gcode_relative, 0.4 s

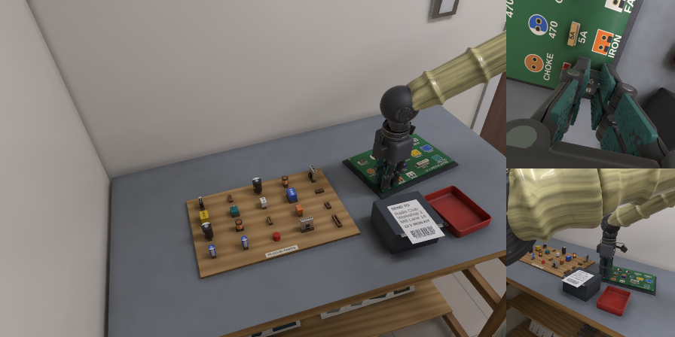R 610 -371 42, 0 -1 -100, -98 20 0, 13. Base. Camera 170 311 766, 65 -40 -65, -59 -80 -9

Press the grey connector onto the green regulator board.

G91 G1 X0.5 Y0.5 Z2.0 A-0.2 B0.0 C0.0 S8.7
